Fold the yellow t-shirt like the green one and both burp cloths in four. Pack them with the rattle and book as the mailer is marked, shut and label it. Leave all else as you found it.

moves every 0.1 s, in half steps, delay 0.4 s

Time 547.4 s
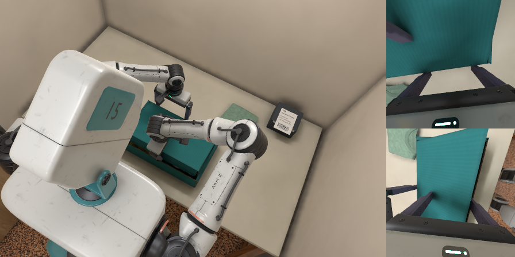C561 R507770375513596523455527415112e554664332 L510782418500600501412500547128e439698397

R500504497492500504509
R498500493488500506515
R496502489487502508500
R494504488490502507500
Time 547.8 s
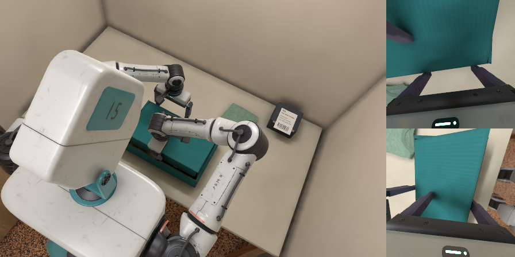C561 R506771375511597521454524415112e555665331 L510782418500600501412500547128e439698397

R496506489
R498502499496500502500
hold
hold
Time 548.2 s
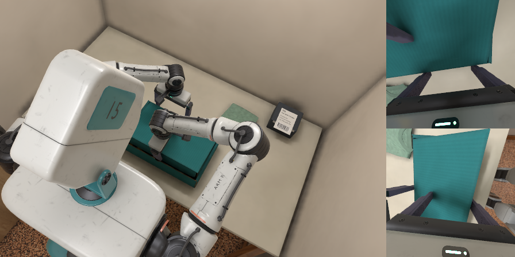C561 R506770374509598515453517414117e556666331 L510782418500600500412500548128e439698397

hold
hold
R500510497498500503500
R498516496495500504500
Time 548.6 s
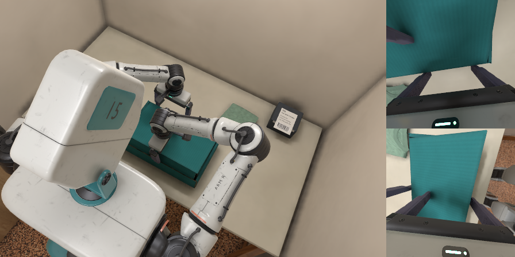C561 R506770373508599513453515413127e556666331 L510782418500600500412500548128e439698397

R498520496
R498520496495500504500
R500518497495500504500
R500518497493500502500
R500518497493500502500
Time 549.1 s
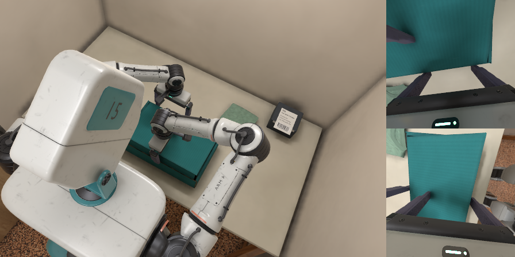C561 R505772373507599512452514413127e557668331 L510782418500600500412500548128e439698397

R498516499
hold
hold
hold
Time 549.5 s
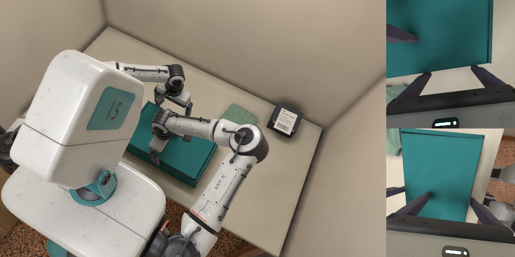C561 R505775373505599509452510413127e557670332 L510782418500600500412500548128e439698397

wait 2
R501496498 L502496501
R501482498499500502492e502484494 L502490504500502500492
R503468500503500500500 L503482510
R507458498505500496479 L500474510500502500486
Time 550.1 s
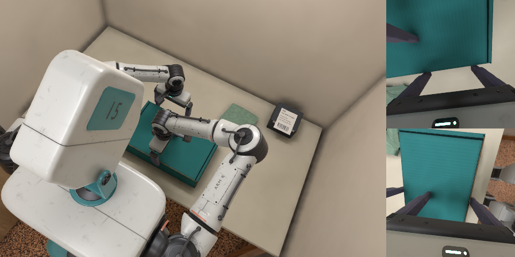C561 R505776373505599509452510413127e557671332 L510782418500600500412500548128e439698397

R521460498510502493500 L498470506500506500500
R542464501517504490467 L494468505500510500483e494474505
R564468500518506489500 L490466503500512500500e492472507
R576472499517506490500 L492466501500512500500e488484506
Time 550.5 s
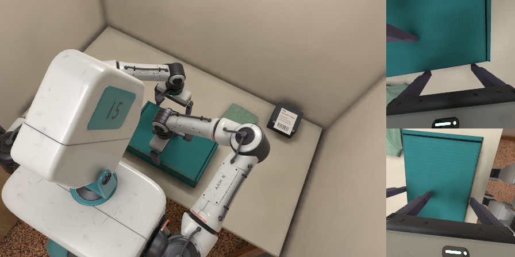C561 R506771372506599510452512413127e558666330 L510779419500600500413500548128e439696397

R551484498510504493500 L496480499500508500500e495492504
R517494500 L497494500
hold
hold
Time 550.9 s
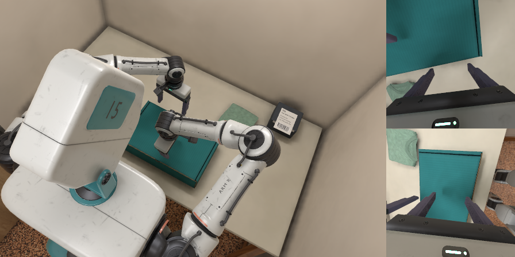C561 R517763372513597522451526417094e564658322 L508772420500600500417500555107e437691399

R546490502508502496488 L496486499499506502493
R593480502517504490475 L490472500499512502487
R603482501520504490500 L488470499500514500500
R596488504518504489474e557522440 L487476498500514500481
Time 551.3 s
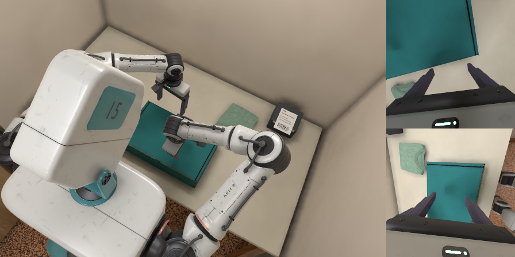C561 R521762372516596525450530418094e564657321 L508770420500600500418500557107e436691399

R593494509518504486500e563552442 L487482498500520500500
R591500512519504484492e559564444 L488486493500528500493
R589504514521504485500e546556447 L484488491500530500500
R590504516521504485493e539554447 L481488489500530500494
